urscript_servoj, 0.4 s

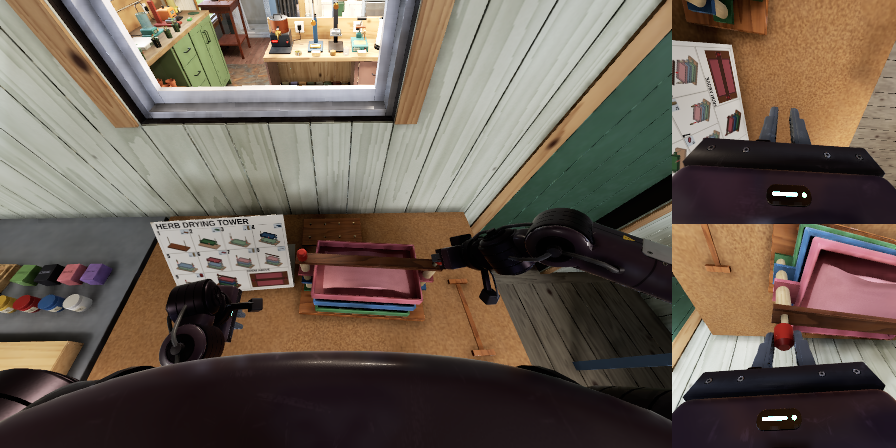R joints 92 87 -112 133 -51 -25 114, 403 -287 301, 42 9 -91, -20 98 0, 27. L joints -41 0 1 140 14 -95 75, 258 248 232, 6 0 -100, -100 1 -6, 16. Torso joints 943. Base. Head 0 54. Camera 126 -2 844, 58 0 -82, 0 -100 0
servoj([1.5990, 1.5244, -1.9579, 2.3136, -0.8857, -0.4447, 1.9844]) # right
rq_move(193) # right
servoj([-0.7226, 0.0052, 0.0245, 2.4460, 0.2406, -1.6663, 1.3100]) # left
rq_move(217) # left
set_torso([0.943])
set_base([0.000, 0.000, 0.0000])
set_head([-0.0013, 0.9509])

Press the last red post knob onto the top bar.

servoj([1.5980, 1.5251, -1.9581, 2.3143, -0.8846, -0.4454, 1.9845]) # right
rq_move(254) # right
servoj([-0.7245, 0.0047, 0.0244, 2.4471, 0.2407, -1.6654, 1.3099]) # left
set_base([0.000, 0.000, -0.0003])
